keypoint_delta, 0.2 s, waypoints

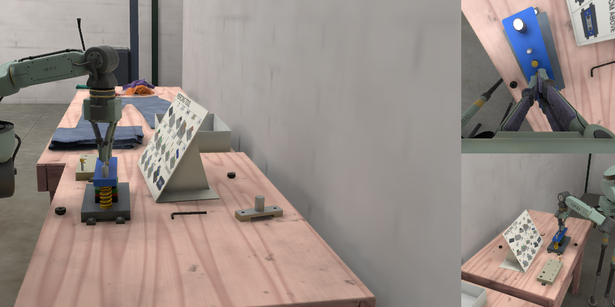R -318 352 1302, 0 100 0, 99 0 -14, 0. Base. Camera 497, 1 25 97, 100 -4 0

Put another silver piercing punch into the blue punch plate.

R502498501476499503520500496 B500500500
